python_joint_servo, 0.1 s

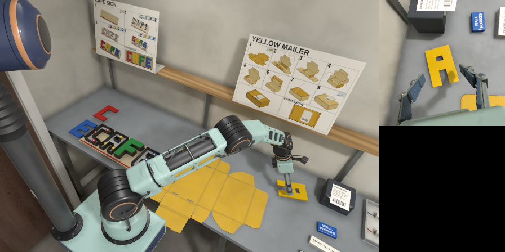R joints 35 68 13 59 -42 41 -114, 635 -420 841, 13 -38 -91, -94 -35 1, 103. Torso joints 395. Base. Camera -203 -332 1760, 66 36 -66, 52 -85 5
arm.servo_j([0.610, 1.185, 0.219, 1.032, -0.731, 0.723, -1.982])
arm.gripper.move(0.103)
torso.move(0.395)
base.move(0.000, 0.000, 0.000)

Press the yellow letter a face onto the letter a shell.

arm.servo_j([0.614, 1.221, 0.218, 0.981, -0.734, 0.723, -2.000])
